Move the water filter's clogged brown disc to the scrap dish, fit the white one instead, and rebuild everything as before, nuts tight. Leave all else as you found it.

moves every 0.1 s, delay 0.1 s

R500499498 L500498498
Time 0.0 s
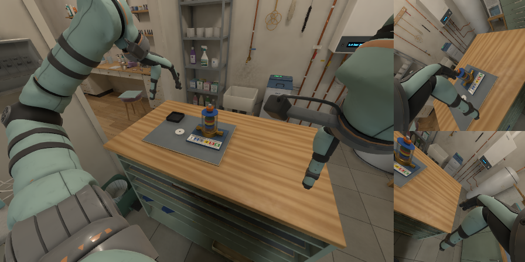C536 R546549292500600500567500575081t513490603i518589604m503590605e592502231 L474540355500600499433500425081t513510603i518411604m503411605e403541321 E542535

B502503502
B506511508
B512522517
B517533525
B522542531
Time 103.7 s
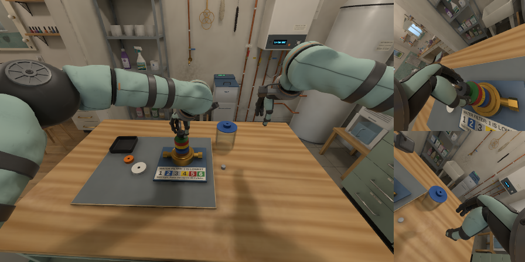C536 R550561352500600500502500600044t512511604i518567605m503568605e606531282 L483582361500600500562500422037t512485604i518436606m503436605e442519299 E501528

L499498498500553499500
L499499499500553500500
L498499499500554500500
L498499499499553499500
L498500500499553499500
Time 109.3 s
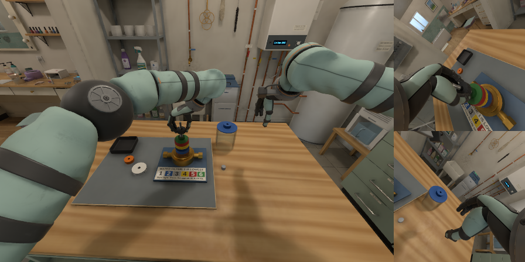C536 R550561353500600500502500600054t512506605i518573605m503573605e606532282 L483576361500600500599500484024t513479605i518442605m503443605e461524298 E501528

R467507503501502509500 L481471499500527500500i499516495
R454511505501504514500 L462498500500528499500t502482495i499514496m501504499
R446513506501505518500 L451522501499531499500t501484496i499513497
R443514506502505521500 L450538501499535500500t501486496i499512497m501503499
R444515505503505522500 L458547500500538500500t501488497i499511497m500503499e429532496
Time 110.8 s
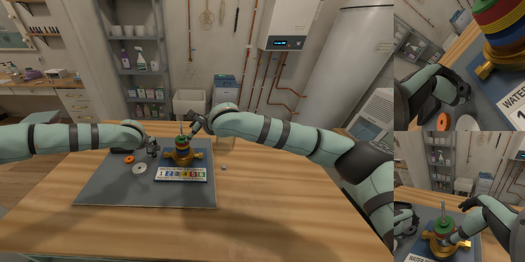C536 R492581360437577512519500598076t512495604i518583605m503584605e582556299 L451610362500600500498500400024t513479604i518443606m503444605e397542292 E501528

R500499499 Lt502479494
Lt502480494
Lt501484496i500513496m500503499
L501498499t501486496i500511497
Lt501488497i500510497m500502499
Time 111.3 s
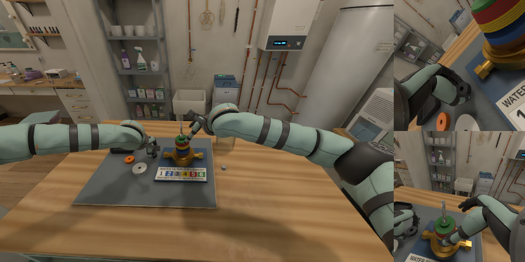C536 R491581360437577512519500598076t512495604i518583605m503584605e582556299 L451611362500600500498500400023t513479604i517443605m503444605e397542292 E501528

Lt501490498i499509498
R502497497 L501498500m500501500
L502498500
hold
Lt501490498
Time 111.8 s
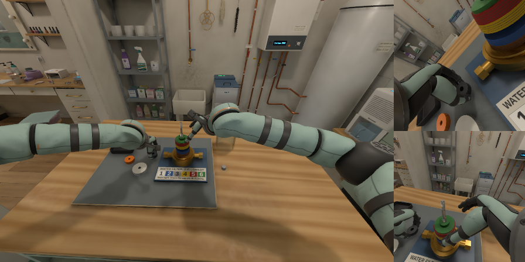C536 R492581359437577512519500598076t512495604i518583605m503584605e583556299 L451611362500600500498500400024t513480605i517443606m503444605e398542292 E501528

Lt501491498i500508498
Lt501492498i500507498
R498509499 L500504499
R495525499 L500514499
R492532500 L500514499t501488497i499509497m501502499
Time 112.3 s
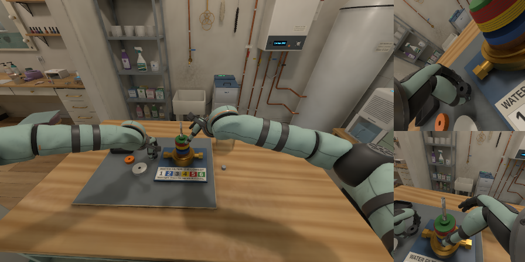C535 R491584359437577512519500598076t512495604i518583605m503584605e582557299 L451613362500600500498500400025t513480604i518443606m503444605e398542292 E501528

R491532501 L501506499t501484496i499512497m501503499
R489527501e487515501 L501500499t502482495i499513496m500504498
R486521501 Lt502478493i500516495m500505498
R489514501 Li500515495
R495505500 Li499516495
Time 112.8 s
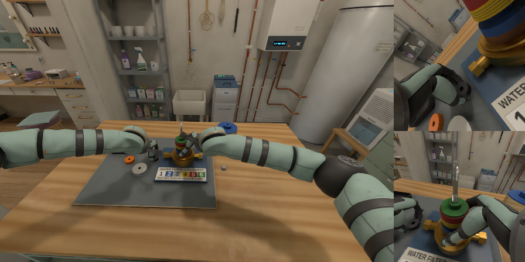C535 R485600361437577512519500598076t512495604i518583605m503584605e576567300 L451616362500600500498500400023t512479604i518443605m503444605e398545293 E501528

Lt503478493
hold
Ri500499500m500499500 Lt503482495i500514496m500504499
Rt500506500i500494500m500493500 Lt501491498i500507498m500502499
R501498500t500512500i500489500m500488500 Lt499500500i501500500m501500500
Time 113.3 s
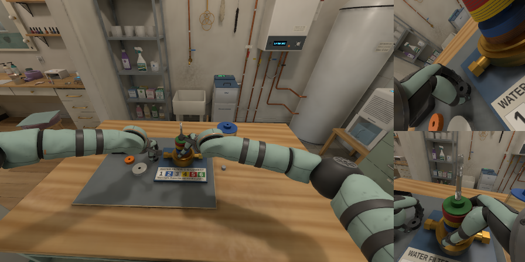C535 R484601361437577512519500598075t512495605i518582605m503583605e574568300 L451616362500600500498500400023t513479604i518443605m503444605e398545293 E501528

Rt500511500i500489500m500487501 Lt500501500i499499500m500499500
Rt500510500i500489500m500489501 Lt500501500i499498500m500498500
Rt500504500i500495500m500495500 Lt500501500i499497500m500497500
Rt501500500i499500500m500499500 Lt500503500i500496500m500496500
Rt500509500i499495500m500497499 Lt500509500i500490500m500491500
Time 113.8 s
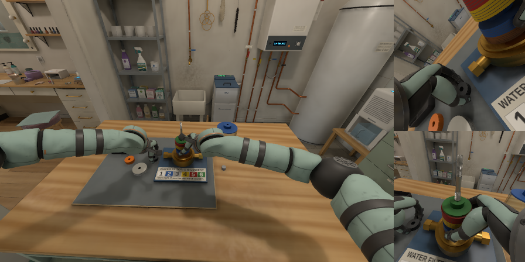C535 R484601361437577512519500598051t513506605i518570606m503570606e575568300 L451616362500600500498500400029t512482604i517441605m503441605e398545293 E501528

Rt501518498i499489499m500494499 Lt501515499i500483499m500487500
Rt501523497i500486498m500492498 Lt501511500i500484499
Rt501521497 Lt501505500i500491499
R501493499t501522496i500485498m501490498 Li500500501m500497500
R501484499 Lt500499500i500504501m500498500
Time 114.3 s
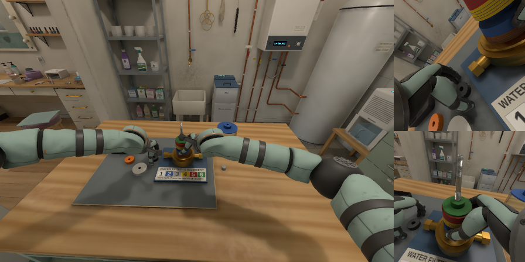C535 R484601361437577512519500598048t513509605i518569605m503570605e575568300 L451616362500600500498500400056t513495604i517423604m503429605e398545293 E501528

R501474498
R501466498 Lm500498501
R501462498 Lm500500501
R501462498e499476503
R501462499
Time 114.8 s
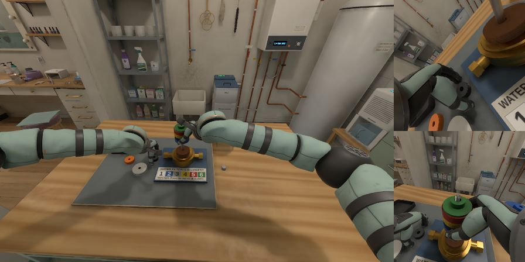C535 R484585361437577512519500598048t513509604i519569605m503570605e575560301 L451616362500600500498500400054t513494604i517427605m503427606e398545293 E501528

R501461499
R501461499
R501462499 Lm500500499
R508466497 L501491499
R520472496 L501478499500500499500
